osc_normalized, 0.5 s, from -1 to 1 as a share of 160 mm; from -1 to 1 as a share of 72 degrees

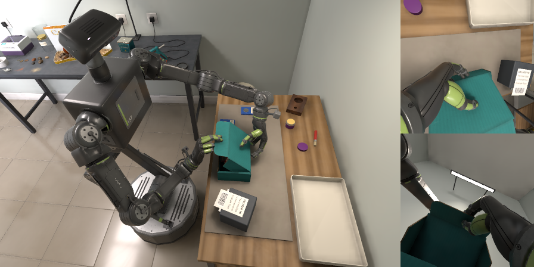R 444 20 976, 88 46 16, -17 -2 99, 0, tips 16 40 123, 24 55 126, 6 53 124, -10 43 56, -22 41 51. L 564 44 912, -53 -70 -47, -60 -8 79, 71, tips 15 -4 124, 23 -89 125, 7 -91 125, -10 -40 66, -21 -39 60. Base. Camera 607 -579 1764, -24 60 -76, 96 27 -9

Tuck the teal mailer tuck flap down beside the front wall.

[0.047, 0.004, -0.106, -0.004, 0.011, 0.000, 0.99, 0.002, -0.007, 0.008, 0.000, 0.000, 0.000, -0.003, -0.006, -0.006, 0.003, 0.009, -0.004, 0.000, 0.000, 0.000, 0.001, -0.001, -0.001, 0.000, 0.000, 0.000, -0.44, 0.000, 0.000, 0.000, 0.000, 0.000, 0.000, 0.000, 0.000, 0.000, 0.000, 0.000, 0.000, 0.000, 0.000, 0.000, 0.000, 0.000, 0.000]
